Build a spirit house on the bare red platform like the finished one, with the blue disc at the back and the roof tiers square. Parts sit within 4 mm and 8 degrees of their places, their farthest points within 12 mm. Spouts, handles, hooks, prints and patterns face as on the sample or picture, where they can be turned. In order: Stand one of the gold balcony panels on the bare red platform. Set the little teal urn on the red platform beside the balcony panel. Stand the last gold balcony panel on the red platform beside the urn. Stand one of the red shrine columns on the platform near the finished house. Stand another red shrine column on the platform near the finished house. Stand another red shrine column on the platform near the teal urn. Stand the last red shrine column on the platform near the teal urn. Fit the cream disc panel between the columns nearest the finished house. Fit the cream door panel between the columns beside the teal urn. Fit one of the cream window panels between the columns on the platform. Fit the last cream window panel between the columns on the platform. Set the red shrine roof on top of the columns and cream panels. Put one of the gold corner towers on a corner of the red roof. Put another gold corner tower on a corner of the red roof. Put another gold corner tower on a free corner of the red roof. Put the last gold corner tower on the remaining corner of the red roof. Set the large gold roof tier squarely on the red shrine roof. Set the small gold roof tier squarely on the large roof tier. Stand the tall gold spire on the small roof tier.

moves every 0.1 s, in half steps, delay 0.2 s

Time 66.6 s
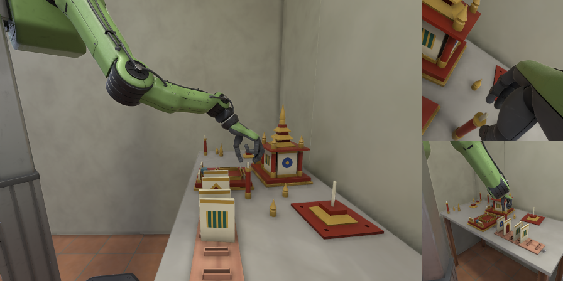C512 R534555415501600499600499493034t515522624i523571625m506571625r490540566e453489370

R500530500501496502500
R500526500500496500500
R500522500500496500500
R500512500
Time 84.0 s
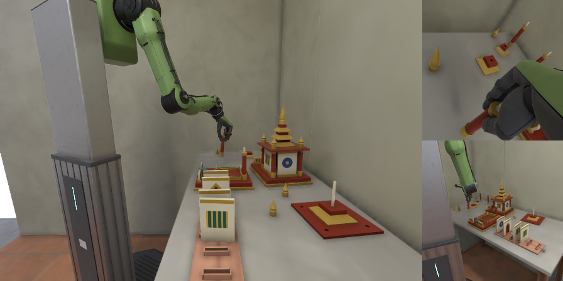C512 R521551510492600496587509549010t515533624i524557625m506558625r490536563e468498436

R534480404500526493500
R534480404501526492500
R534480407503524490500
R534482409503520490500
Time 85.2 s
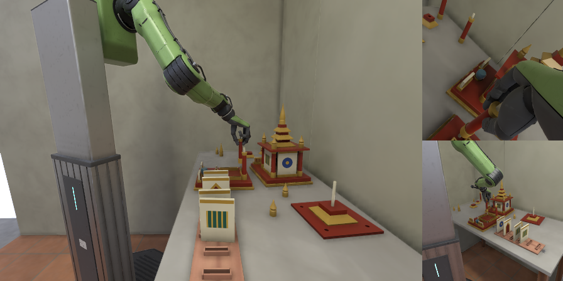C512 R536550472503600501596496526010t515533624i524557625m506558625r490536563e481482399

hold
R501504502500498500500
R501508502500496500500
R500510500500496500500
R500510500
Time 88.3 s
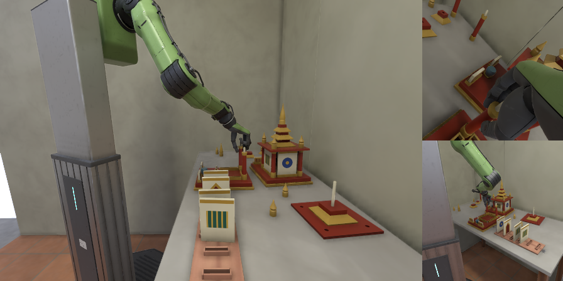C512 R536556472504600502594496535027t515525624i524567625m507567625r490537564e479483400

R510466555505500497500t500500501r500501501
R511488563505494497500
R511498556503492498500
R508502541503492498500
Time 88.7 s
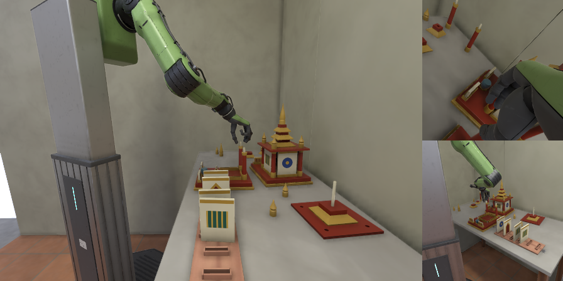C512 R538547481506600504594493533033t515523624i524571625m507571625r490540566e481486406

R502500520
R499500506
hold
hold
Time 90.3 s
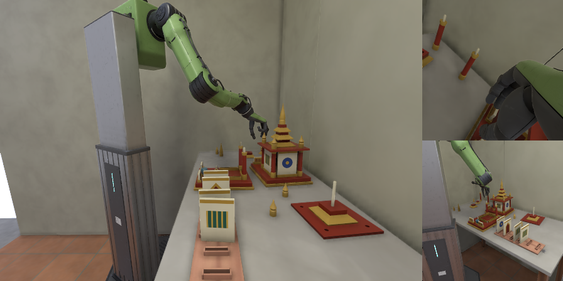C512 R569548505508600505597491523033t515523625i524571625m507571625r490540566e501488439

B529499486
B516500493
hold
R496496498
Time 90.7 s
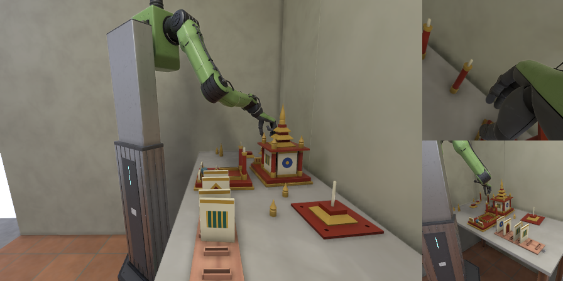C512 R581548511508600504598492518033t515523625i524571625m507571625r490540566e507488446

hold
hold
hold
R518502512498502501500t500499500
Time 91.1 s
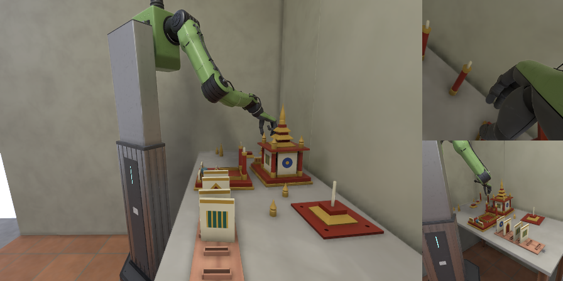C512 R580547510508600505598491518033t515523625i524571625m507571625r490540566e507488446

R537500520497504500500
R554498535496506501500
R568498547495506503500
R576496561495504503500
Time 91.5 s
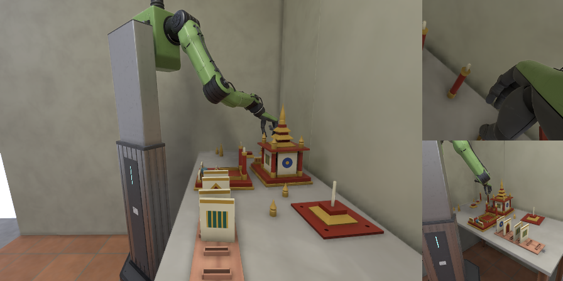C512 R586548513508600503598492516034t515523625i524571625m507571625r490540566e511490454

R573494568496502505500
R561496567497500507500
R544500557497498507500
R525508539499496506500
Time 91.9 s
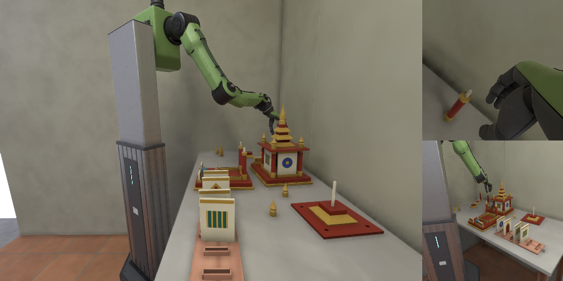C512 R601547527504600500599496514034t515522625i524571625m507571625r490540566e521490477

R511516519500496503500
R505512506
hold
hold
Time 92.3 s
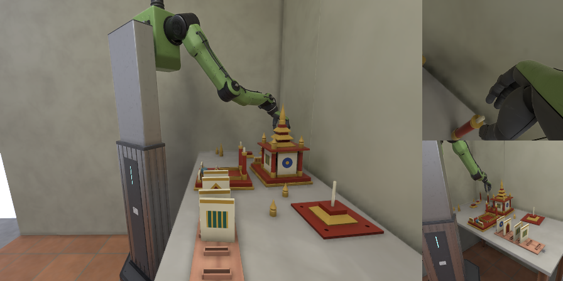C512 R606550535500600499599500516034t515522625i524571625m507571625r490540566e524487486

hold
R499520498502498499500
R498540497502496499500
R496548498500494500500
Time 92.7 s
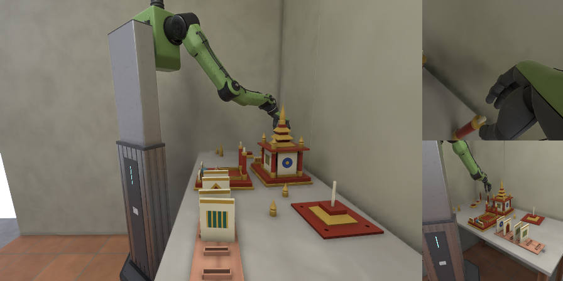C512 R606553534501600500599500517034t515522625i524571625m507571625r490540566e524487486

R499544498500494500500
R500538500500496500500
R500530500
R500524500500498500500
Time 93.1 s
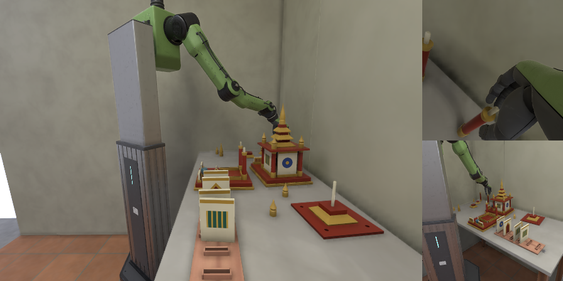C512 R606561534500600500598500521034t515522625i524571625m507571625r490540566e525487490

R499518498500498500500
R500510500
hold
hold
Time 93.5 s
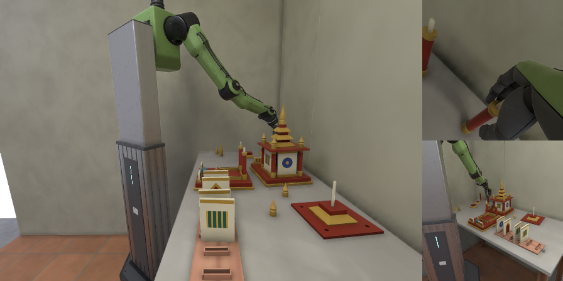C512 R606565534500600500598500522034t515522625i524571625m507571625r490540566e526486492

hold
Rt500510500i500492500m500492500
Rt500513500i500488500m500488500
Ri500488500m500488500
Rt501506498i500497499m500497499
Rt501511496i499496498m499496498r500501498
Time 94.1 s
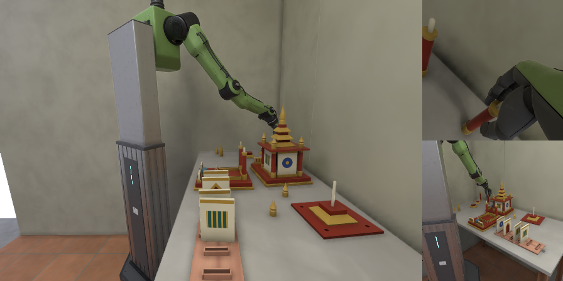C512 R606565534500600500598500522016t515532625i524562626m507562625r490540566e526486492

Rt502517494i499494498m499494497r500500497
Ri498492498m499493497r500500497
Rm500493497r500500497
Ri498491497m500492497r500500497
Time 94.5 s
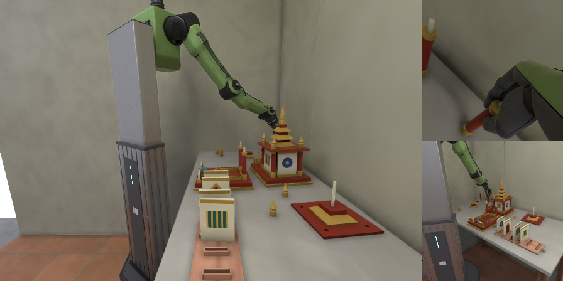C512 R606565534500600500598500522011t515536624i524561625m506561625r490540564e526486492

Rr500500497
Rr500500497
Rm500493497r500498501
hold
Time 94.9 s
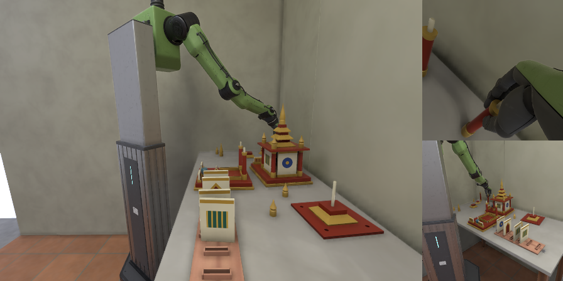C512 R606565534500600500598500522010t515535624i523561625m506560625r490540559e526486492

hold
Rr500499502
Rt501515495r500499502
Rr500498501
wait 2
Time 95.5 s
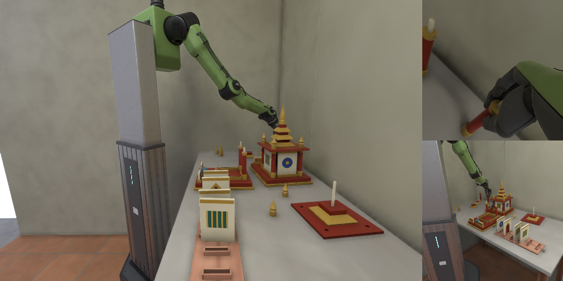C512 R606565534500600500598500522010t515535624i523561625m506560625r490536563e526486492

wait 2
R500488500
R498476497500504500500
R486470488502512503500
R474468477503520505500
R459470468503524508500
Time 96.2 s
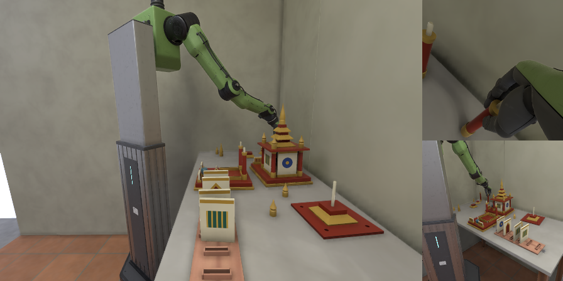C512 R605562534500600500598500519010t515535624i523561625m506560625r490536563e524488488

R446474460504528509500
R434476456504532509500
R427476454503534510500
R419478449503536510500
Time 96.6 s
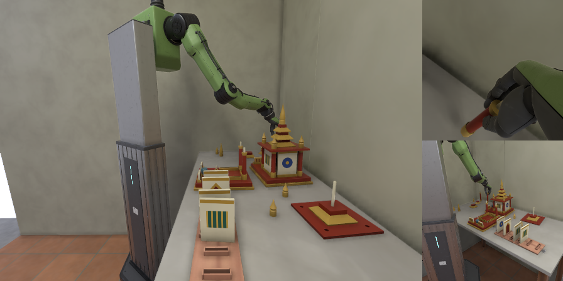C512 R595556526494600504600506500010t515535624i523561625m506560625r490536563e517492474

R415478447503536508500
R413478444503536508500
R412480445500536507500
R410482444500534507500
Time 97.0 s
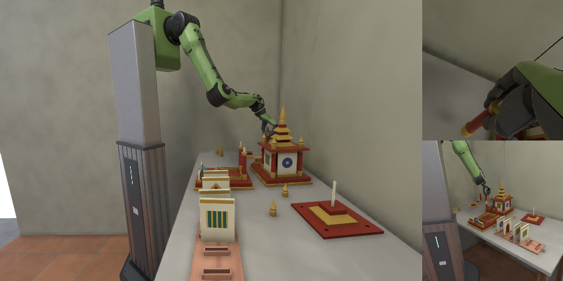C512 R578550515490599509596512474010t515535624i523561625m506560625r490536563e508493459

R412480443499534506500
R414480441498534504500
R415480440498534504500
R416480437497534502500
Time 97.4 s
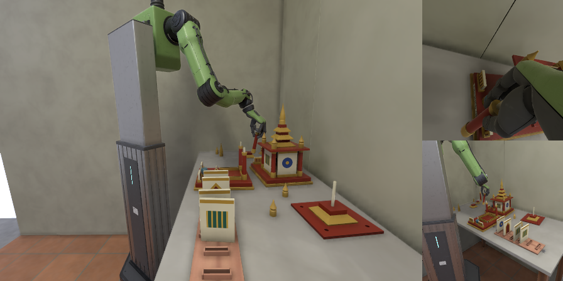C512 R556545500489599512583516447010t515535624i523561625m506560625r490536563e499491445

R416480435497534502500
R418482433494536502500
R419482432494536502500
R423484430493536500500
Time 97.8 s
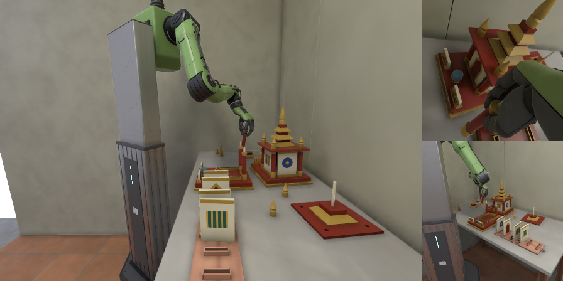C512 R538540486491599513566515426010t515535624i523561625m506560625r490536563e491485432

R426486428492536499500
R432490426490536497500
R435496423490536497500
R440504423488534497500
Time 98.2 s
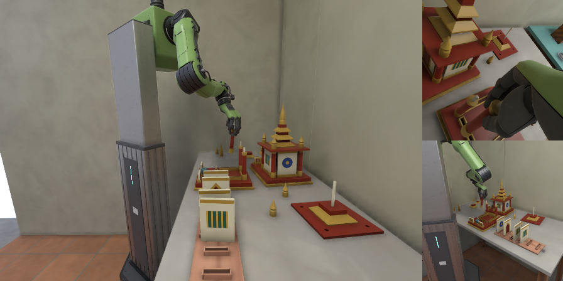C512 R523537472495599510547511412010t515535624i523561625m506560625r490536563e483477421

R446514421488534497500
R451526422488532497500
R460536428488528497500
R473540445490522497500
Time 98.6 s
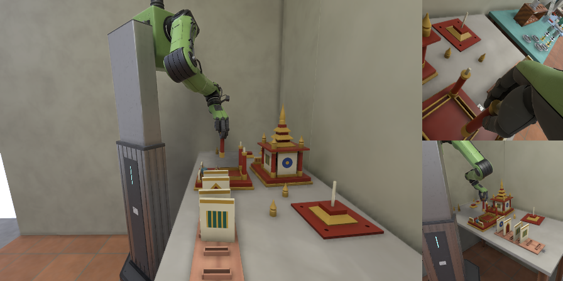C512 R511539454500600502522502403010t515535624i523561625m506560625r490536563e476468413

R483538466494516499500
R491534484497510500500
R498530497498506501500
R501518502500504500500
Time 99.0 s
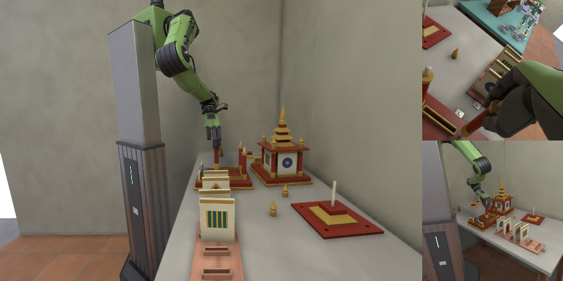C512 R506547443502600496507496400010t515535624i523561625m506560625r490536563e472468413

hold
R500500500500500500500
hold
hold
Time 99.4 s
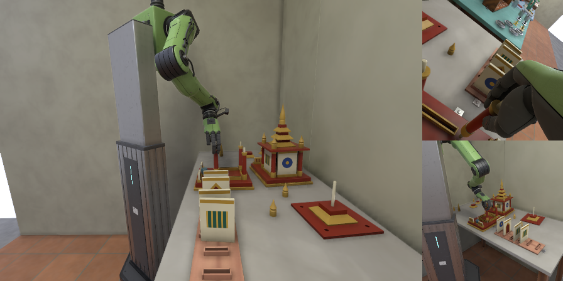C512 R506551443501600496505496400010t515535624i523561625m506560625r490536563e471470415

R500502503
R499506506500502500500
R501510504500504500500
R500510503
R498510501500502500500
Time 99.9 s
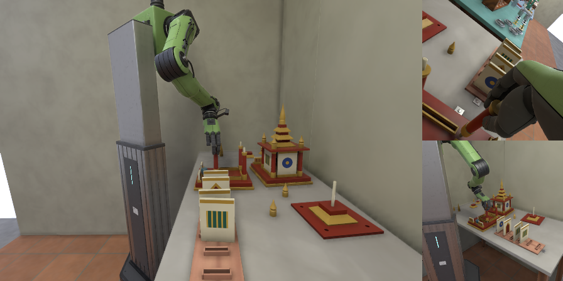C512 R506552443501600496503496400010t515535624i523561625m506560625r490536563e471471416

R500508500500502500500
R500504500
hold
hold
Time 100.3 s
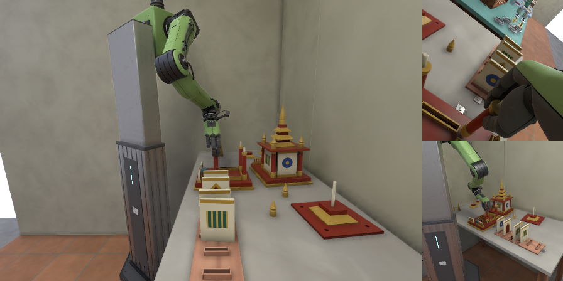C512 R506554443501600496502496400010t515535624i523561625m506560625r490536563e470472417

R500510500500502500500
R500516500500504500500
hold
hold
R500504500
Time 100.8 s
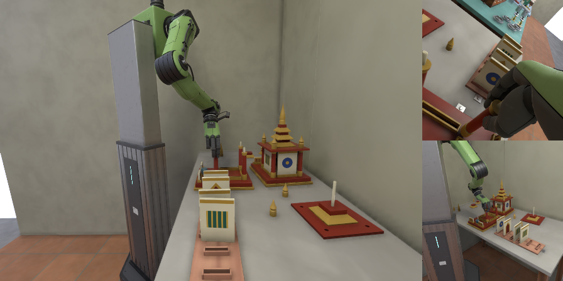C512 R505555443501600496500496400010t515535624i523560625m506560625r490536563e470473418

hold
hold
R501508502500502500500
R502514503
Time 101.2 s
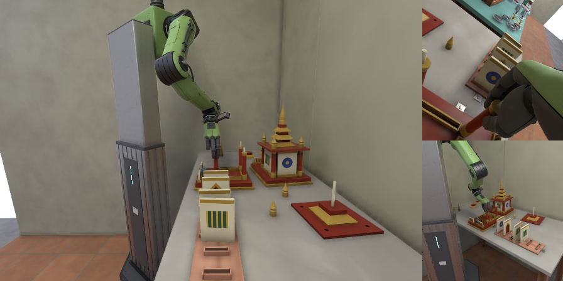C512 R505556443501600496500496400010t515535624i523560625m506560625r490536563e470473418

R503518500500504500500
R503516500
R501512502
hold
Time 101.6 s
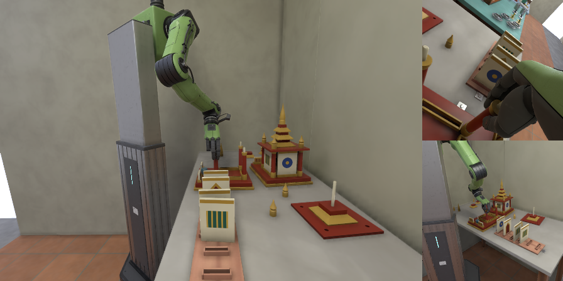C512 R506558444501600496498496400010t515535624i523560625m506560625r490536563e470475419

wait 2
R502502499500500500500t501508498i499496499m500496499r500499501
R502500499t501500500i500500501m500499500r500500499
Rt500499500i500502500m500501500r500501500
Rt500498500i500503500m500503500r500501500
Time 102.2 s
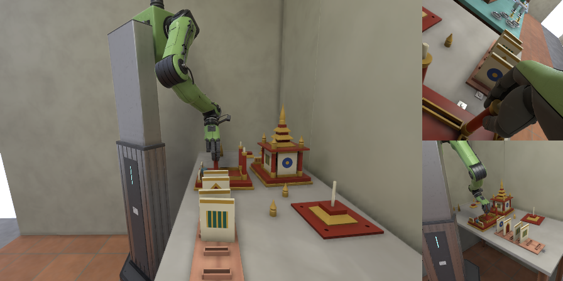C512 R506558444501600496498496400011t515535624i523561625m506560625r490536563e470475419

Rt500497499i500504499m500504499
R500498500t500491500i500508500m500509500r500501501
R500482500500498500500t500490500r500502502
R501462502500492500500r500503502
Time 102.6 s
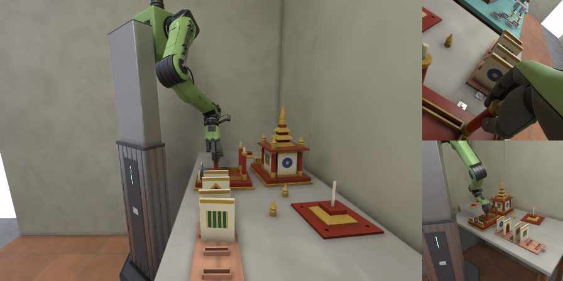C512 R506558444501600496498496400017t515532624i524564625m506564625r490536563e470475419

R503442508500486500500r500502502
R508430514501480502500
R518438529503472505500r500501501
R529454543506468508500
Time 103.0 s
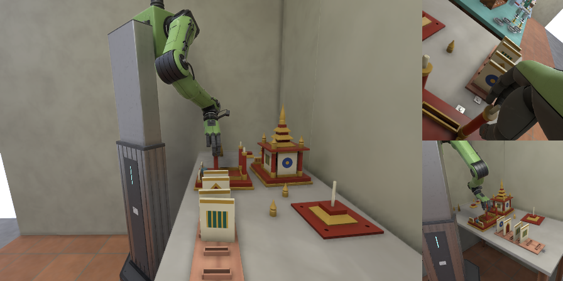C512 R506547445501600496508496400033t515523624i524570626m506570625r490539565e472469415

R538470554506468508500
R543482560506468508500
R545488563507468510500
R551492567506468508500
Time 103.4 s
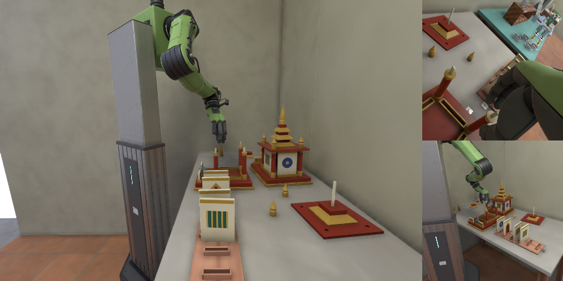C512 R513540455496600500529501404033t515523624i524570626m506570625r490540566e479471416

R555494569506468508500
R557496570506466508500
R560496573506466508500
R561494575505466506500
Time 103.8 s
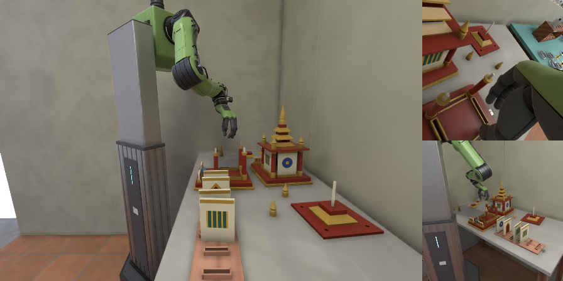C512 R524538470489599502551508414033t515523624i524570626m506570625r490540566e486480425

R562488576505466506500
R562486576505468506500
R560484573503470505500
R556482568505470504500
